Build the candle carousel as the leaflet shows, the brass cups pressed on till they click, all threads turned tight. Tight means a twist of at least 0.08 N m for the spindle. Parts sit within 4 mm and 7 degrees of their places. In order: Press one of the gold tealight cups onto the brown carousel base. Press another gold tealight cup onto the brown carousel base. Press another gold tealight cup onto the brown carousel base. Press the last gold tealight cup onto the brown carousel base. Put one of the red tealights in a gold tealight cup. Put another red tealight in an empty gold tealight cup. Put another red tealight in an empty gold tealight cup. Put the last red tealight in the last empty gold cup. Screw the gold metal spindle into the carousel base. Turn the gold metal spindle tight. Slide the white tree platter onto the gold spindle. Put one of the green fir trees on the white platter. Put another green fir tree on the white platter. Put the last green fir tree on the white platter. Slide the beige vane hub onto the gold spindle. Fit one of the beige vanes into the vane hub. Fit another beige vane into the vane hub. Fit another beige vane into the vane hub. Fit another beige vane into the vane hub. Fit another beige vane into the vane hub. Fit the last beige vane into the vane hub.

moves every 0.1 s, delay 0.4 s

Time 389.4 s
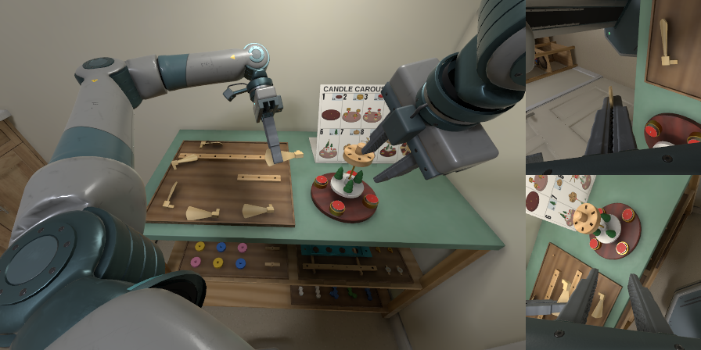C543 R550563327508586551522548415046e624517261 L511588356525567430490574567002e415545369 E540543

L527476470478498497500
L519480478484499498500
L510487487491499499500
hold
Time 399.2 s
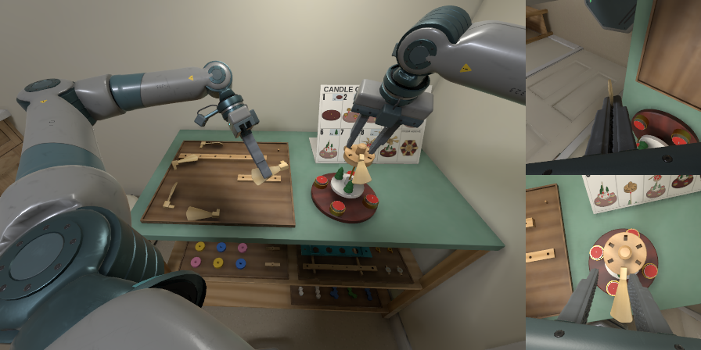C543 R563581363503594535594510466045e615528275 L503597352546573450484562576002e392551356 E540543

R461482483520511526500 L514483500494497492500
R462482482517508523500
R470484485513505517500
R478488489509504513500
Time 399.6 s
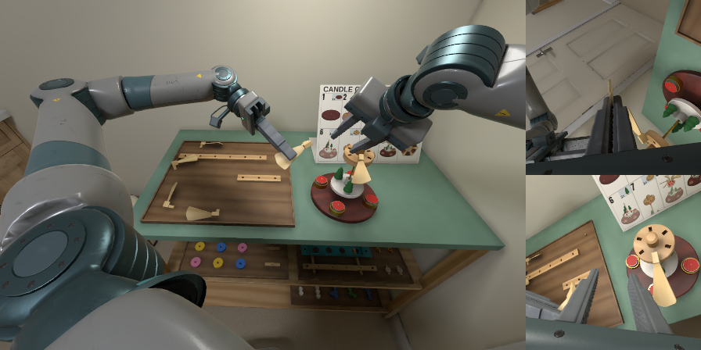C543 R547573358487576564576548457045e624532268 L520581354568542440500582558002e396552359 E540543

R488493494505502508500
hold
R499499498501500501500
hold
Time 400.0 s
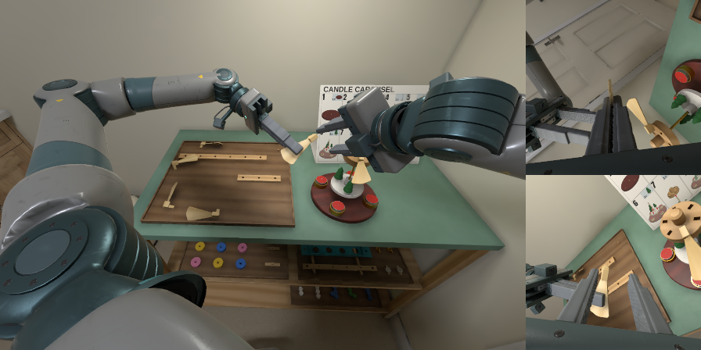C543 R536568353477558578557573462045e627543267 L522579354571536440503584554002e396552360 E540543

hold
hold
R498503505500500500483
R496508512
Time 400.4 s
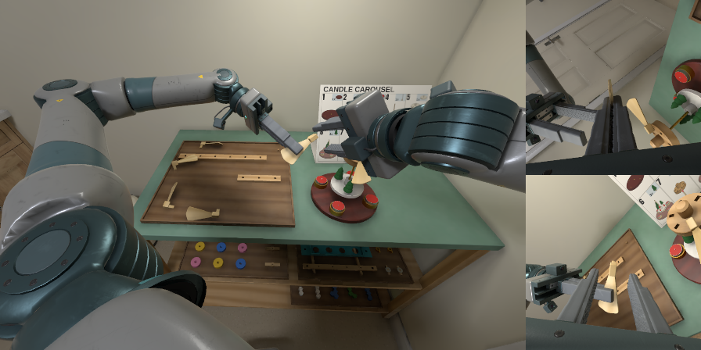C543 R534567352476554580553577464045e627546267 L522579354571536440503584554002e396552359 E540543

R494513519
R493514522
R494513521501499500500
R495511517
R497507510
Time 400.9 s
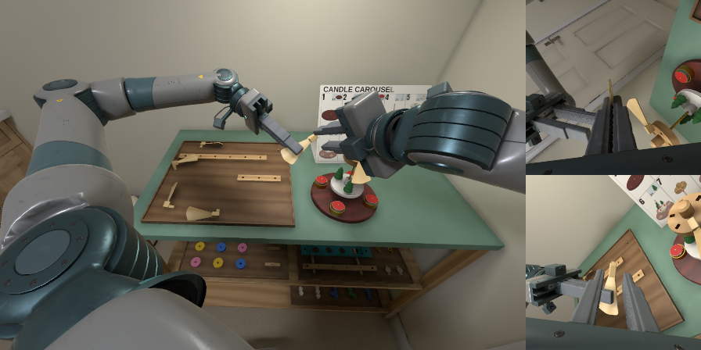C543 R533568354476554580553577464028e626547268 L522579354571536440503584554002e396552360 E540543

R498503504500500500472
hold
hold
hold
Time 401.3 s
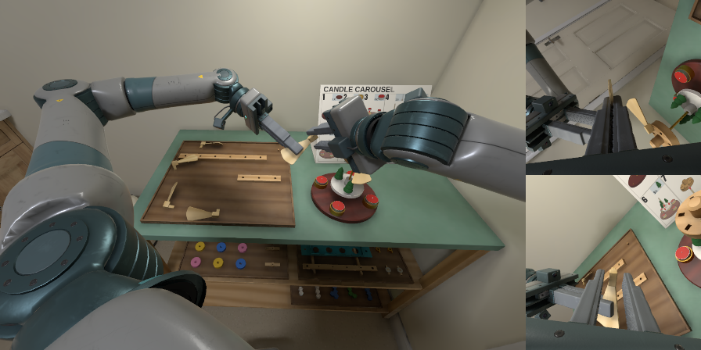C543 R531573362475554580553577465028e623551272 L522579354571536440503584554002e397552359 E540543

L501498498500500500522
hold
hold
L500499499
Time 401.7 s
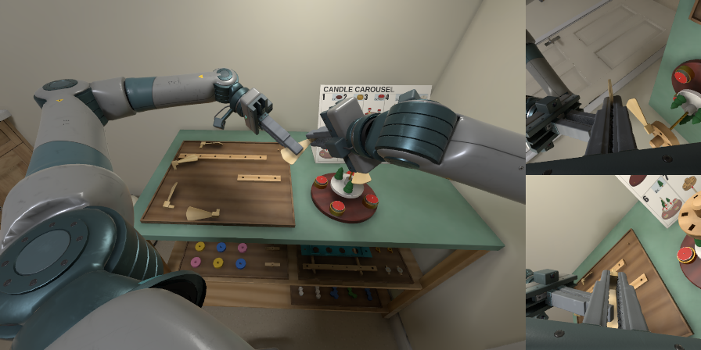C543 R530574363475554580554577465011e623552272 L522579354571537440503584554002e397552360 E540543

R501499497 L498499500
R506502493 L492496505
R514505489499500500500 L485492511
R523510493491503500500 L474490517501501501500
R530512500481505501500 L465492519502501502531
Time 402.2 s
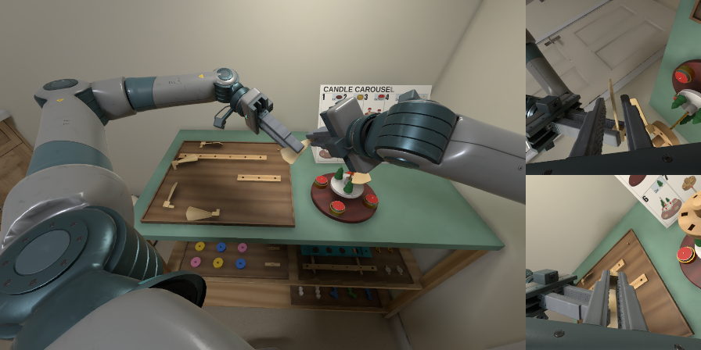C543 R531574363475554580553577464011e622552273 L522578354571537439503584554024e397552360 E540543

R531512507472508501500 L453504513504503505500
R531511511467510501500 L443516504507505509500
R529510512464513500500 L436521497509508513500
R529509511463514498500 L432518493511509515500
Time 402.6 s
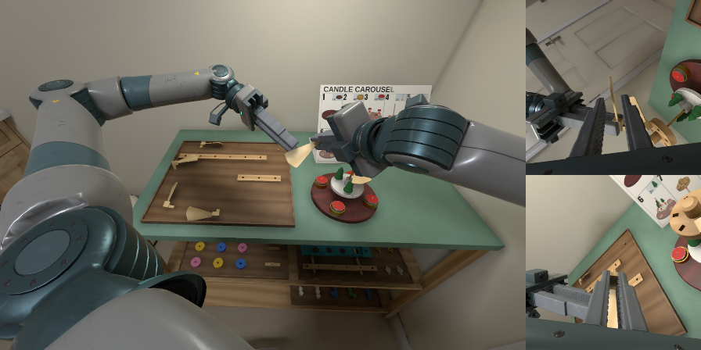C543 R533575361475555580553577464011e625552270 L519577356571536440503584554024e395552358 E540543

R528508509463515496500 L431513493511509516500
R527507507465515495500 L431511493511509516500
R526506508469514495500 L433517494511510516500
R527505510473513494500 L437527494511510516500
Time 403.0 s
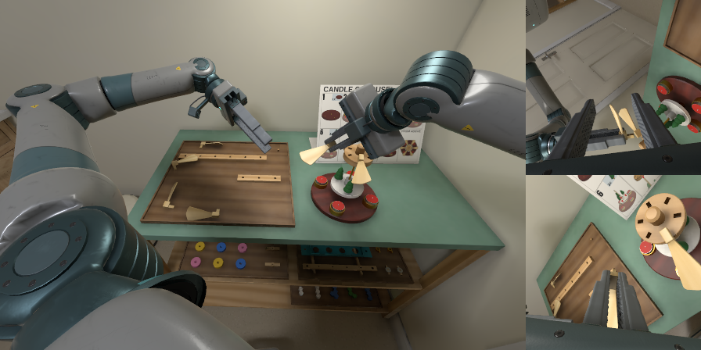C543 R545580365482580557546558433011e621542273 L500580360565546439499580560055e387553352 E540543

R524504508479510494500 L443539495511511517500
R519503506485508495500 L450549496511511517500
R512501502491505496500 L457557497511511517500
L464561497511510517500
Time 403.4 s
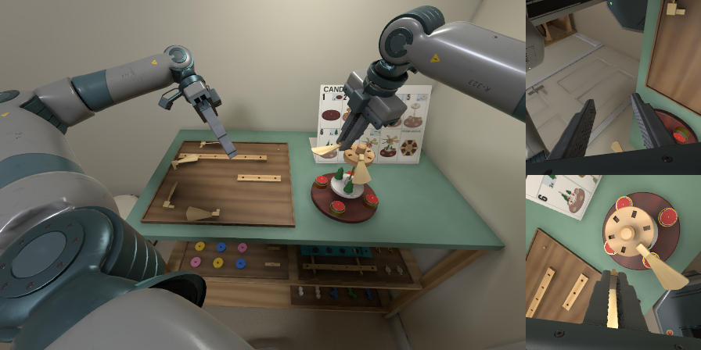C543 R554583368493597521535523409011e605534284 L478585359549564441492571570055e380553345 E540543

L470559498510509515500
L476554498509508513500
L482543499507507510500
L488531499506505507500
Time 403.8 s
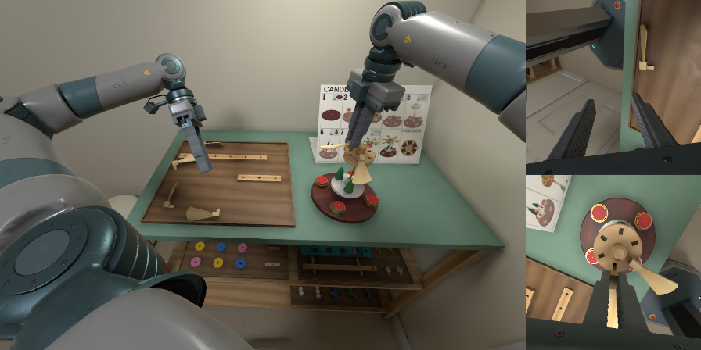C543 R561585371499600501526501403011e590532291 L460600358529578445489560579055e376554340 E540543

L493518499504503505500
hold
L499502499501500501500
hold
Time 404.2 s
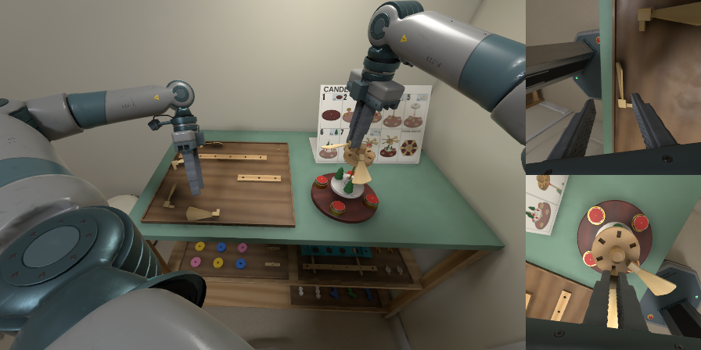C543 R561585371500600499525499403011e588532292 L451619357511586451488550586055e375554340 E540543

hold
hold
hold
hold
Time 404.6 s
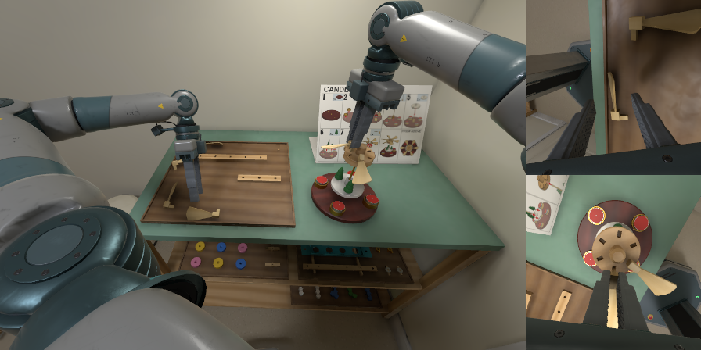C543 R561585371500600499525499403011e588532292 L449624357506588453488547587055e376555340 E540543

L500498499
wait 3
R500500498500500502500 L501507495500500500472
R500500498500500503500 L502516490
R501500498500500504500 L503524484
R501501498500500503500 L503527482
R501505498 L502526483
R500510498 L501521486501499500500
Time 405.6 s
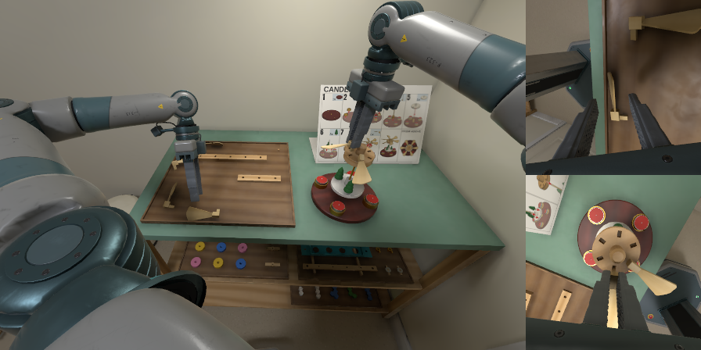C543 R561585371499600499525500403011e588532292 L449625357506588453488547587032e376555340 E540543

R500513498 L501513491
R500514498 L501505495
R500512497
R500511497
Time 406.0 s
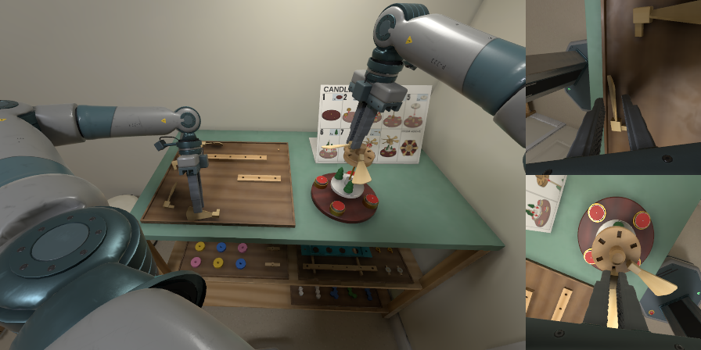C543 R562586371496600499525500403011e590533291 L450634352506588453488547587027e375555340 E540543

R499507497
R499504498
hold
L500499499500500500473
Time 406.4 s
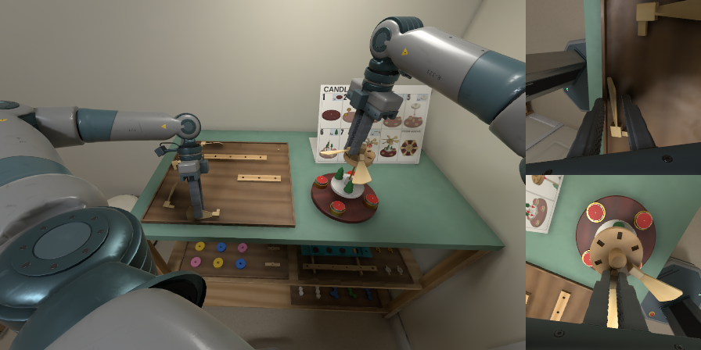C543 R562591371496600499525500403011e591536291 L450637350506588454487547588027e375555340 E540543

hold
L500499499
hold
L500499499
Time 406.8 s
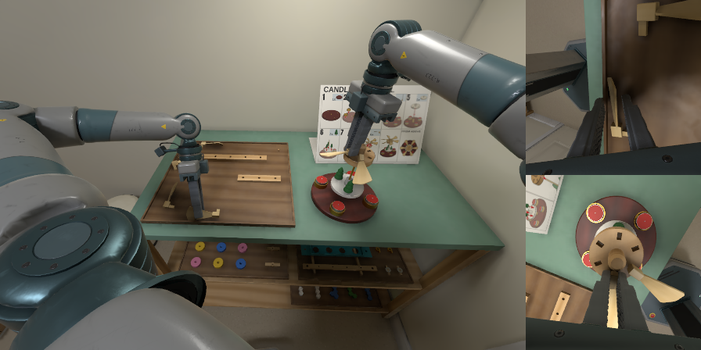C543 R562591371496600500525500403011e591537292 L450637351506589454487547588027e375555340 E540543

L500493499
L500485499
L500476499
L500472499
L500474499
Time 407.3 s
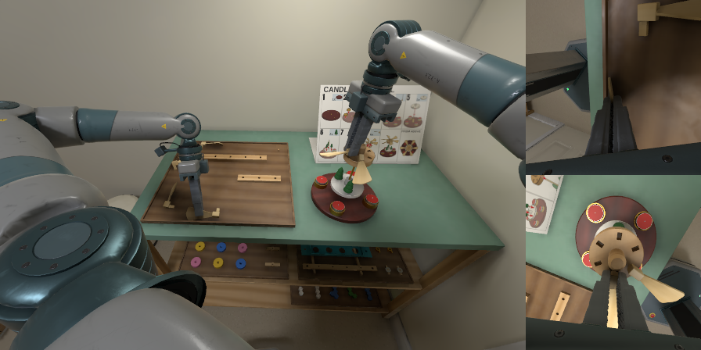C543 R562591371496600500525500403011e591537292 L450636351506588454487547587002e375555340 E540543

L500480499
L500488499
hold
L500497499
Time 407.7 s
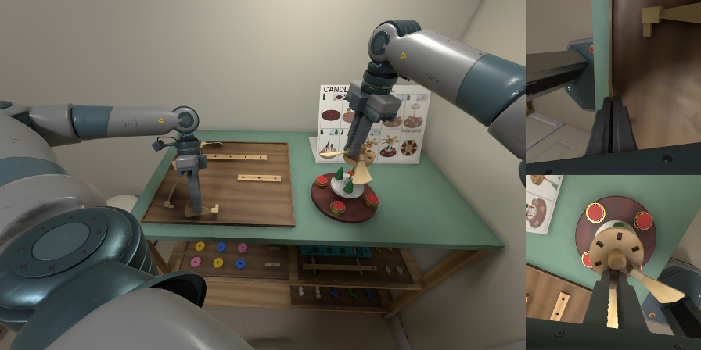C543 R562591371497600499525500403011e591537292 L450632350507589454487546588002e374555339 E540543

hold
hold
hold
R499502498500500500500
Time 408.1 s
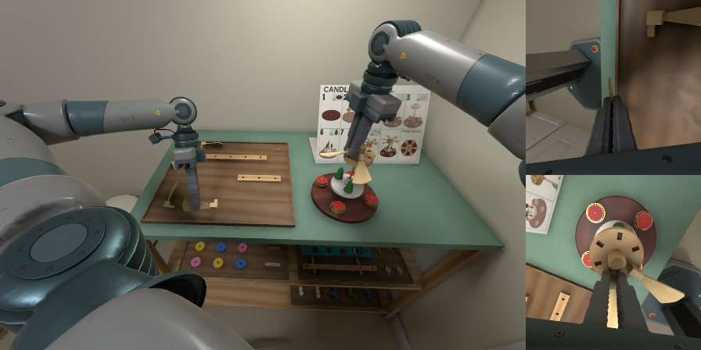C543 R562591371497600499525500403011e591537292 L450626351506589454487547588002e374554338 E540543

R499503498501500498500
R500503498501500496500
R500504498501500496500
R500503498501500497500
hold
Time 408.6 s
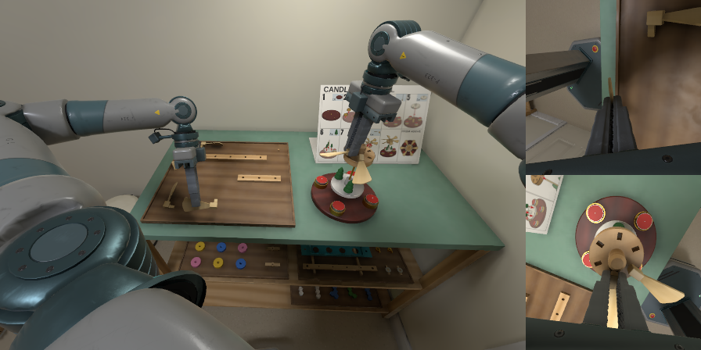C543 R562591371497600500525500403011e591537292 L450625351506588454487547588002e374554338 E540543

R500500498500500501500
R500499498499500504500
R500498498499500505500
R500498498499500505500
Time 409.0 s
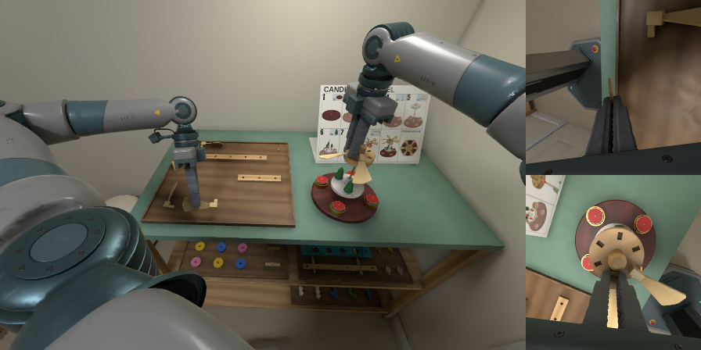C543 R562592371502600501525501403011e591536291 L450625351506588454487547588002e374554338 E540543

R500498498499500504500
hold
hold
hold
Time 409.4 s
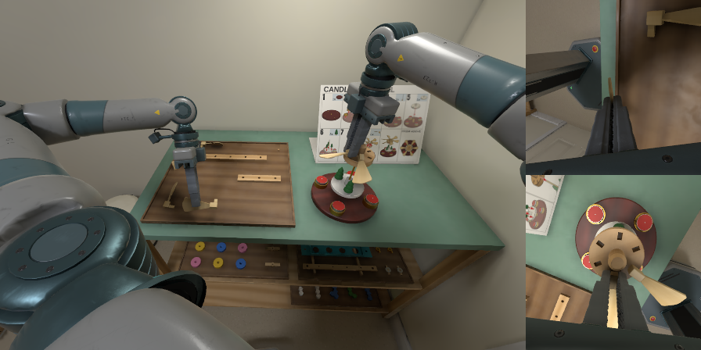C543 R562592371498600500525501403011e591537291 L450625351506588454487547588002e374554338 E540543

R500500498500500500510 L505490497497499499500
R500498498500500500507 L509478496495499498500
R500490498 L516462495491498497500
R500478497501501500500 L522449494488497496500
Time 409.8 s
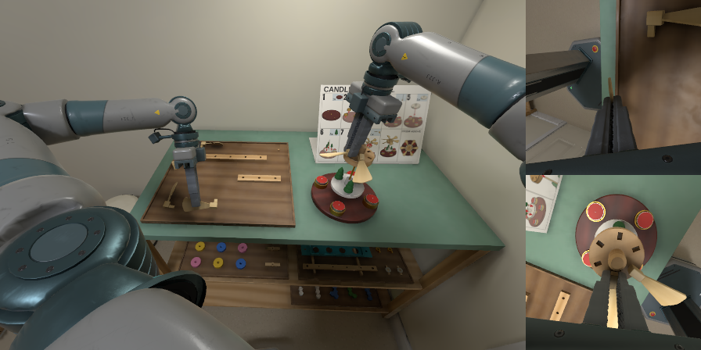C543 R562592371495600499525501403011e592537291 L450625350506588454487547588002e374554338 E540543

R498464492505501500500 L527442492485496495500
R495454485510502501527 L531440491484496495500
R492452476515502502500 L535442490483496495500
R489456467518502503500 L539446490483497495500
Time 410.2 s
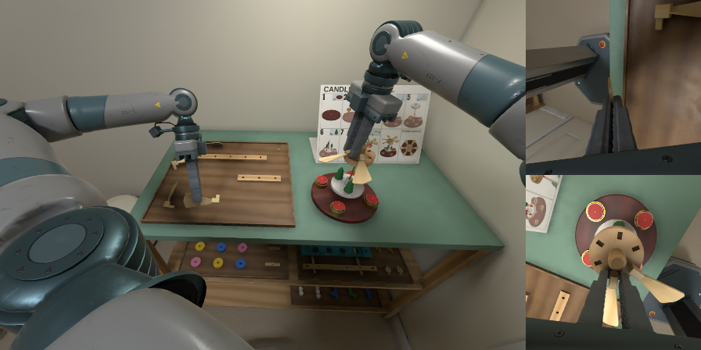C543 R562592371495600499525500403018e591537291 L453620350509586450487551585002e375554339 E540543

R486465460519502503500 L544452490482497495500
R482474454520503503500 L548458490482496495500e530498527
R480481450521503504500e532495475 L553466490482496494500e533498527
R478484447523503505500e544502461 L558473490482496494500
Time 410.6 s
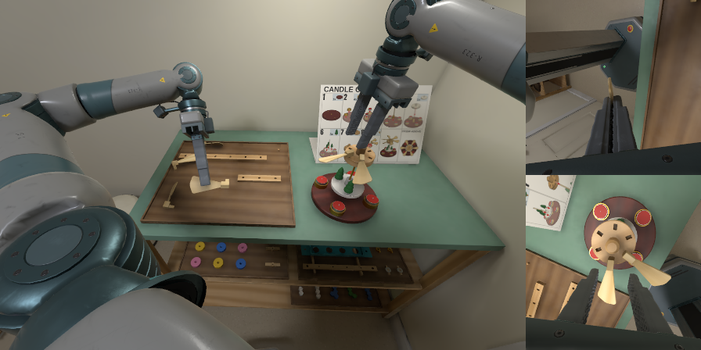C543 R560577366495599511523512403045e599530286 L464599347517574435487567573002e380554345 E540543

R480485448521502505500e537502464 L563480489482496494500
R483484452518502505500e529496468 L566486489482496495500
R486485460512501503500 L567489489481495495500
R489487471508501502500 L567490489480495495500
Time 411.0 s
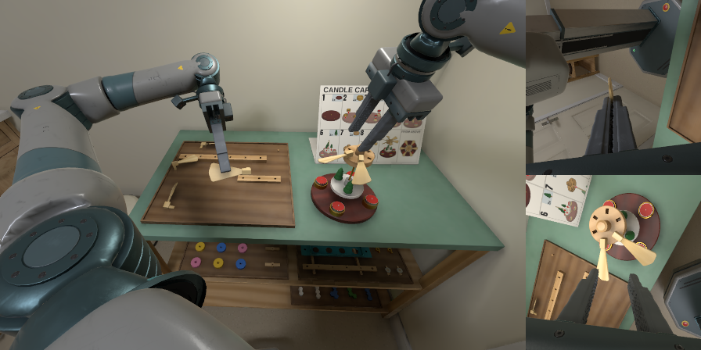C543 R555569354493595532520532407045e616526273 L478587345522560423488580559002e389554354 E540543

R492491482505500502500 L566488490481495495500
L565486491484496495500
L560483491487497496500
R500499497500500500500 L554481492489497496500e541506515
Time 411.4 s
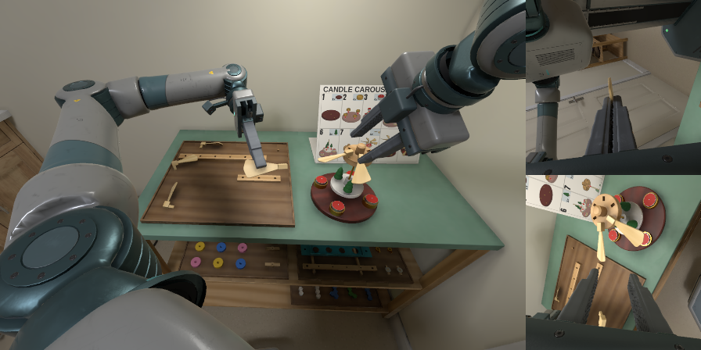C543 R549564339491585552515553417045e627524262 L499581342528542414491591541002e403554364 E540543

L543482493491498497500
L531485494493498498500
L519489496
L509494497498499499500
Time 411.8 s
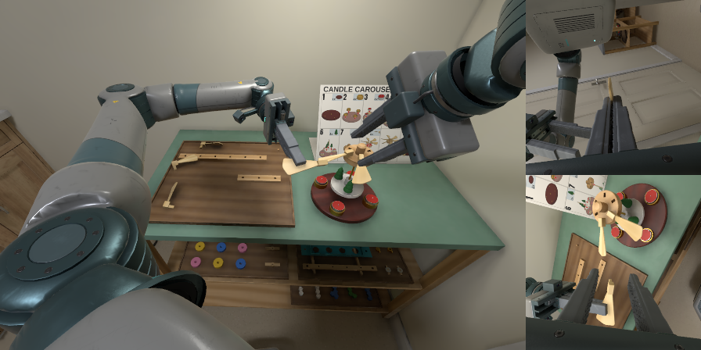C543 R547562335489582556514557419045e628523260 L523576339534520408495598520002e418558371 E540543

hold
hold
hold
hold
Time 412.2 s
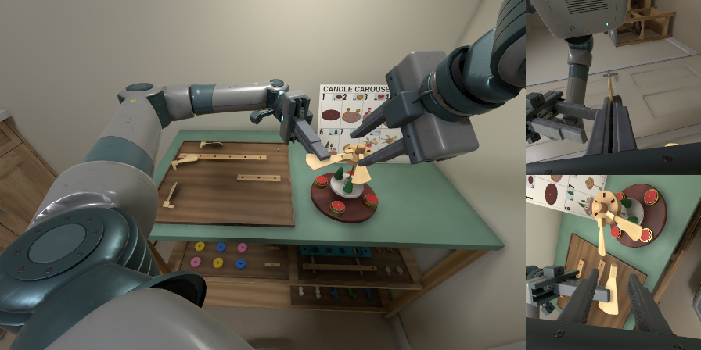C543 R547562335490582556514557419045e628523260 L533571338536513408497599513002e427559374 E540543

R500500499500500500483
R499506503
R498513508501499500500
R497519513
R498522514501499499500
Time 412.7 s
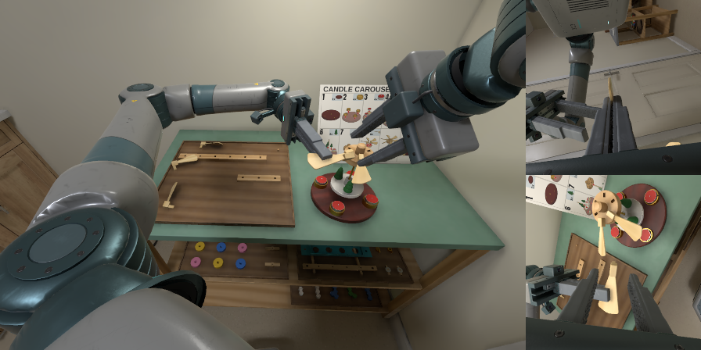C543 R547562335490582556514557419045e628523260 L533571338536512408498599512002e428559374 E540543

R498521514
R498517511
R498511507
R499505502500500500472
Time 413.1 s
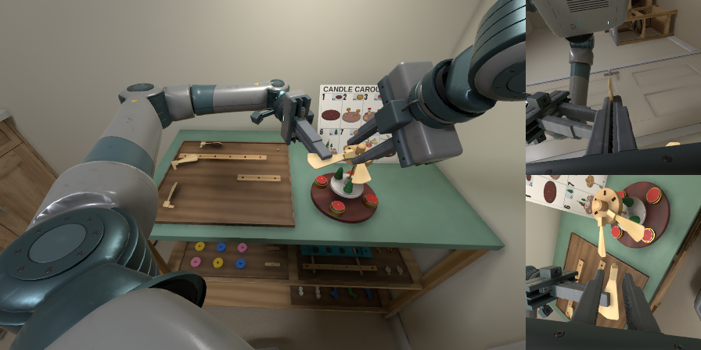C543 R546566338489582556515557419028e628526261 L533571338536512408498599512002e428559374 E540543

hold
hold
hold
L501499498500500500522
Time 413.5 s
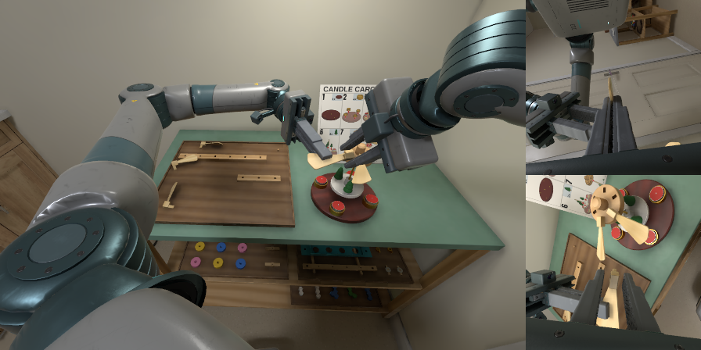C543 R545572342490582556516557419027e626530264 L533571338536512408498599512002e428559374 E540543

hold
hold
hold
R501499497 L499499500
R504500489 L496498508
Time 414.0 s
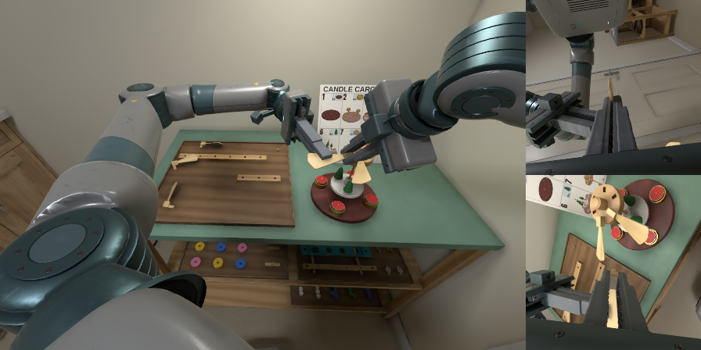C543 R545572342490582556516557419011e626530265 L533571338536512408498599512013e428559374 E540543

R507500482500501501500 L491497519
R508495481497509506500 L485497531502500500500
R507490487494518512500 L479500540504500500531
R510488501493524515500 L470508545511499501500
R513490512493525515500 L461517548518499501500e487487497
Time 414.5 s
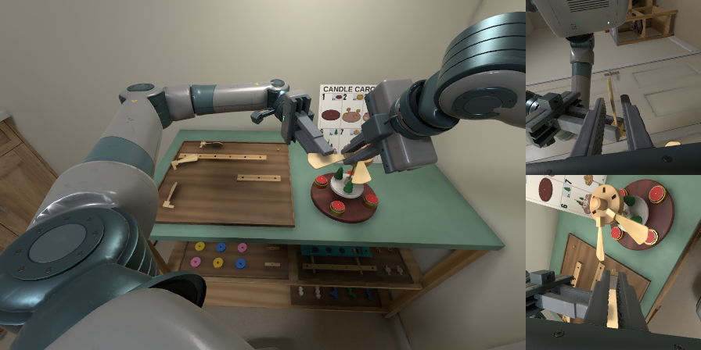C543 R546572341490582556516557419011e627530264 L533571339536512408498599512024e428560374 E540543

R513494515492528516500 L455520549521499501500
R512496512492532518500 L452518549522500502500
R510498509491536519500 L451515550524501502500
R510499509491537519500 L450513552527501503500
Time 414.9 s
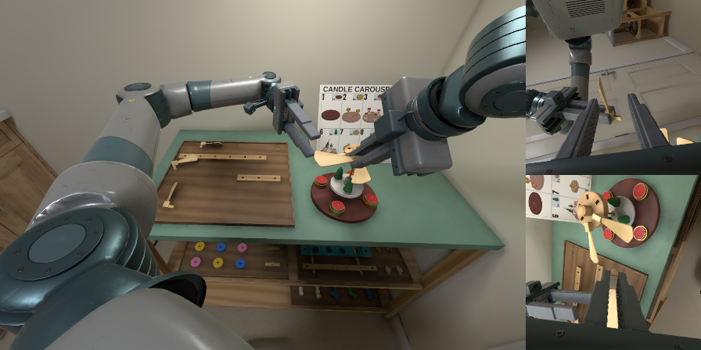C543 R548570337490583554501555416011e628530262 L528571349536514408498599515044e426559374 E540543

R510499509491538519500 L449511553529502503500
R511499510491538518500 L449509554530502504500e490483496
R511499511491539518500 L449507554529503504500e489483494
R512499512491539517500 L449505554528503504500
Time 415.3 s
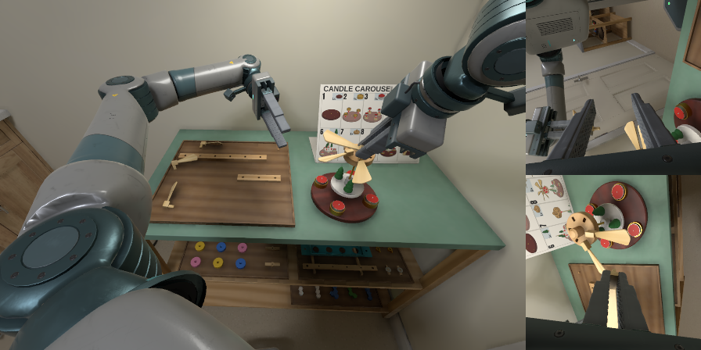C543 R552568342491586549463543418011e627530263 L513577366537535414496593536055e420554371 E540543

R512500513491540516500 L449506555528504504500
R513500514491540515500 L449508555528504505500
R513500514491540514500 L449512556530505506500
R514499514491541514500 L450517555531505507500
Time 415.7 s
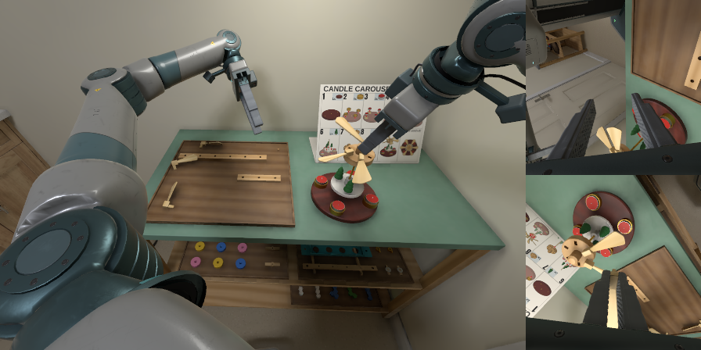C543 R556568346492590543420519444011e625530266 L494581386534565432494574567055e415549369 E540543

R513500514492541513500 L451524554531506508500
R513500513492541512500 L453531552529506509500
R512501513492541511500 L456539549528506509500
R511501512492542511500 L460546545527505509500e478509488
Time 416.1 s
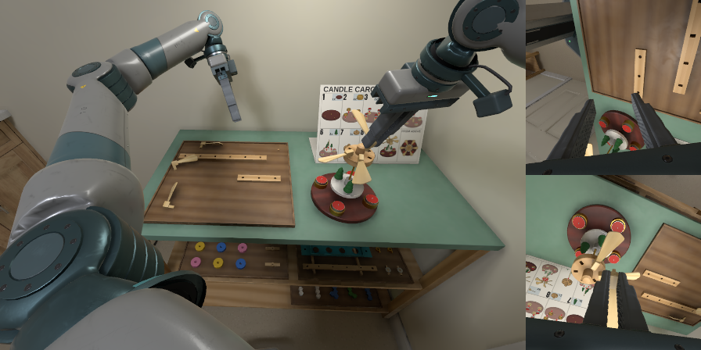C543 R561569351493593536401499486011e622530269 L477585405528584454494549587055e411546367 E540543

R511501511492542510500 L463551541526505509500
R510502509493542509500 L468553537525505509500
R510502508493542508500 L472552531523506508500
R510503507493543508500 L477548526521505508500
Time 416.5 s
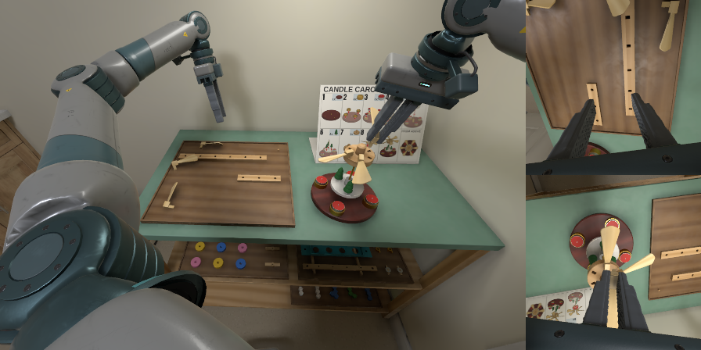C543 R565569356495596529407485533011e619529272 L461595423518597483497518598055e404548364 E540543

R508503507493543507500 L483538520517504506500
R508504507493542506500 L489526514512503504500
R509506508493540505500 L493514507507502502500
R511508510493538504500
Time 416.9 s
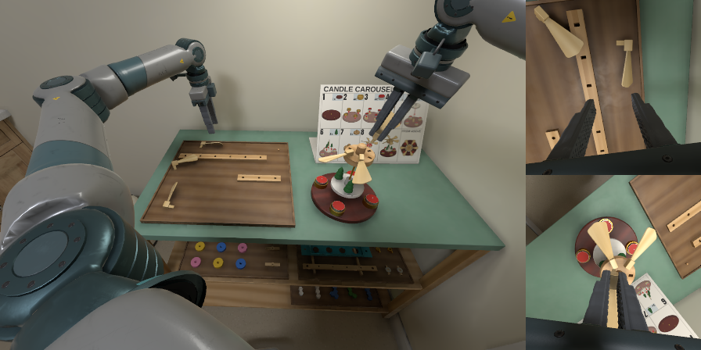C543 R568570360496597522436481574011e614528275 L450612436508599509502490600055e396551359 E540543

R511511511494539503500
R511515510494541503500 L501499499
R508517507494542502500
R506519504494542502500
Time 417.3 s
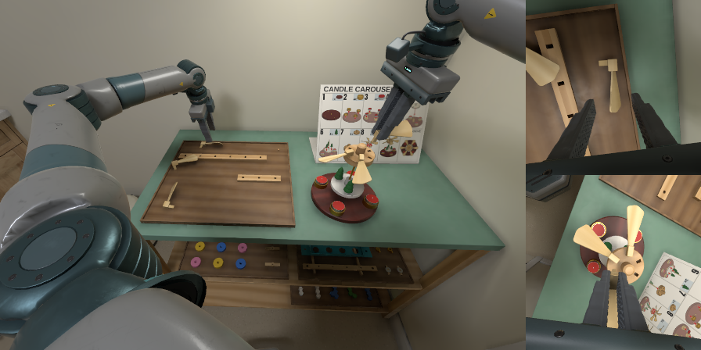C543 R571572363498599515480485597011e610527279 L445623442503597524507475597055e393554356 E540543

R503519501494539501500
R502518498495535500500
R501514497496528500500
R500510497497520499500
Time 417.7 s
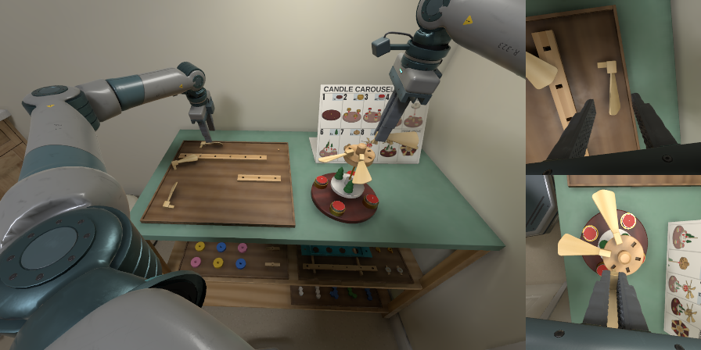C543 R575577367499600508527493596011e604528283 L445624442502597525508474596055e392554356 E540543

R500505498498512500500
hold
hold
hold
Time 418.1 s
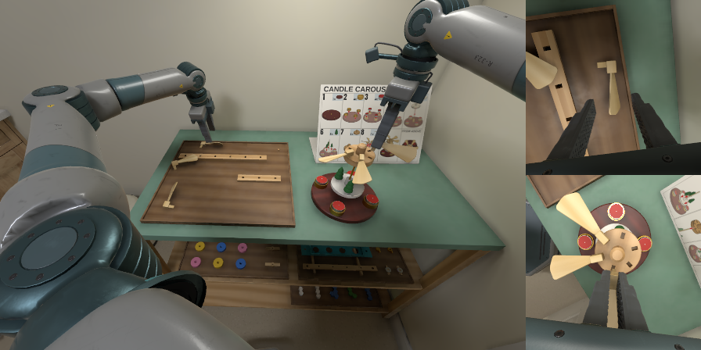C543 R576583367500600502564499577011e600531285 L445624442502597525508474596055e392554356 E540543

R500504498 L500507501501500500479
R501510497500499500500 L501517504
R501514497 L501527506
R501514498 L502530508500500501500
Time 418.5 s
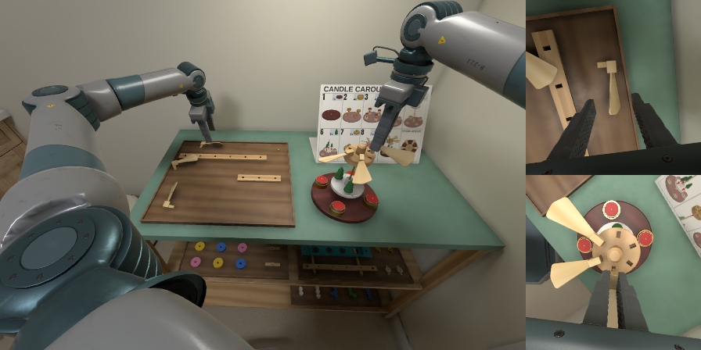C543 R576584367500600500572500570011e599531286 L445624442502597525508474596055e392554356 E540543

R500513498 L502528507
R500512498 L501523505
R500508497 L501514502501500500500
hold
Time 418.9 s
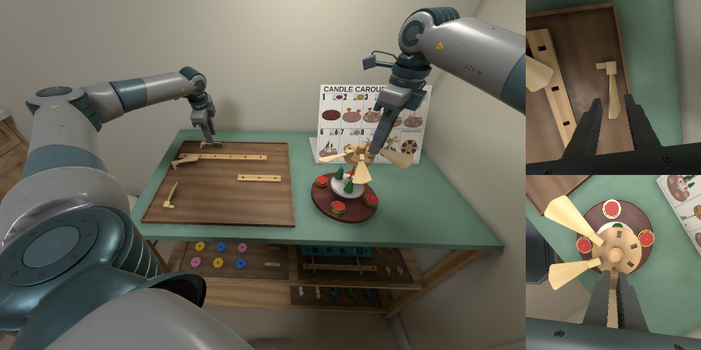C543 R576587367500600500571500570011e600533286 L445628444502597526508474596034e393555357 E540543

L500500499
hold
hold
L500498499500500500466
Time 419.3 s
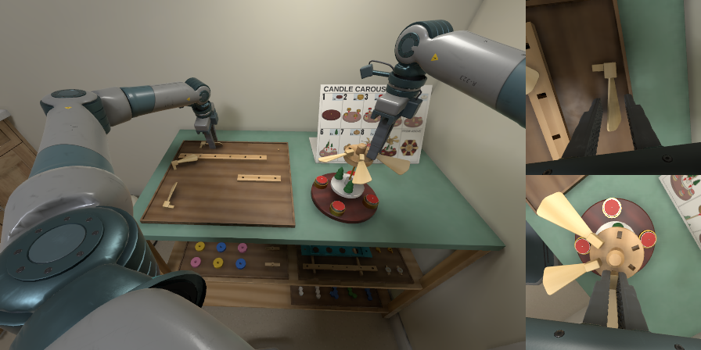C543 R576591367500600500571500570011e601535286 L445637446502597526508474596034e396557359 E540543

hold
hold
hold
L500496498
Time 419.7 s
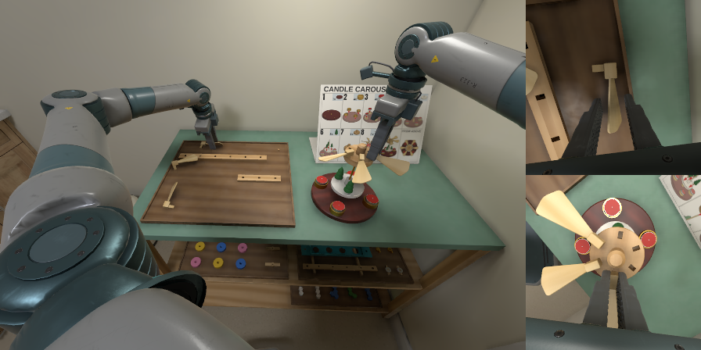C543 R576592367500600500571500570011e601536286 L445638446502597526508474596034e396557359 E540543

L500489498
L500480498
R500499498 L500473498
L500472498
